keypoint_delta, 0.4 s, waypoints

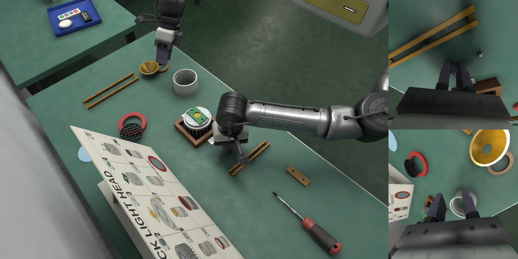R -146 590 710, -28 91 -32, 12 37 92, 36. L 58 702 420, 0 100 0, -100 0 -7, 17. Base. Camera 1537, -6 82 57, 100 7 0

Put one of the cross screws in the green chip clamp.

R500500501 L496502496501500509499500491
